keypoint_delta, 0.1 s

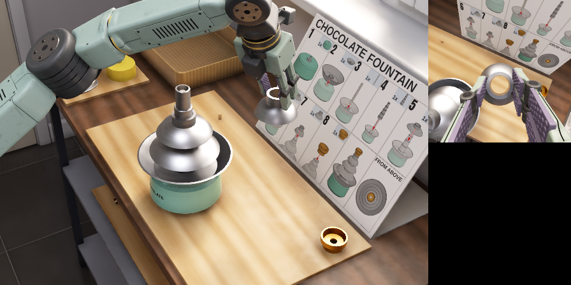R 112 626 945, 24 91 33, 81 0 -59, 37. Base. Camera 1767, 0 62 79, 100 0 0

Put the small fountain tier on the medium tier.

R455474524516499492497500496
